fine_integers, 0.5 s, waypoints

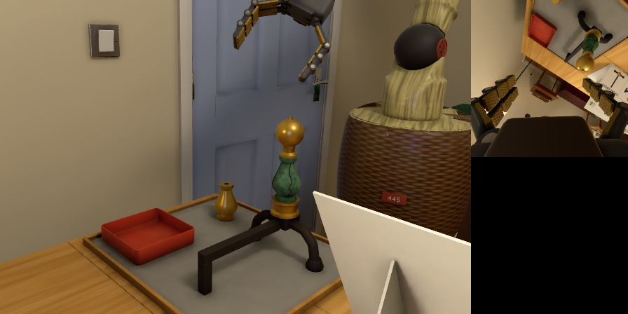R 547 -233 375, 61 -28 -74, -10 90 -42, 132. Camera 1298 69 428, -86 -42 -29, -44 90 3
54660,-23270,37472,-3112,24565,-5043,13196

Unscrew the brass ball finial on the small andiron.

54017,-15400,36173,-5742,28036,-2078,13199
